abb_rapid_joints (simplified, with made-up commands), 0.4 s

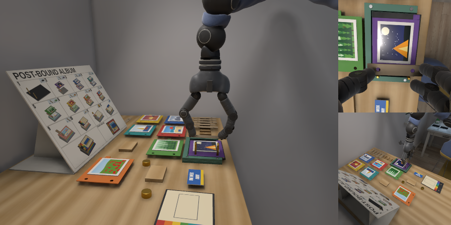R joints 128 48 -125 134 -69 14 -29, 557 -256 83, 0 0 -100, -94 -34 0, 68, tips 0 -45 175, 15 52 178, -15 39 175. Torso joints 594. Base. Camera 347 365 295, 46 -85 -23, -88 -48 -1
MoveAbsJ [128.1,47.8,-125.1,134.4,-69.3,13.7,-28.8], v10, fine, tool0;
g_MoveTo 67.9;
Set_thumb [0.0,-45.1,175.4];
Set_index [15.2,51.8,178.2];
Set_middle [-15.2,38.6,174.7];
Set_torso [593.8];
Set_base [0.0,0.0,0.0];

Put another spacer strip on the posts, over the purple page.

MoveAbsJ [127.0,45.4,-124.1,134.0,-69.1,14.7,-26.2], v50, fine, tool0;
g_MoveTo 53.3;
Set_thumb [0.0,-38.5,175.0];
Set_index [15.2,42.9,177.8];
Set_middle [-15.2,38.5,174.6];
Set_base [0.0,0.1,0.0];
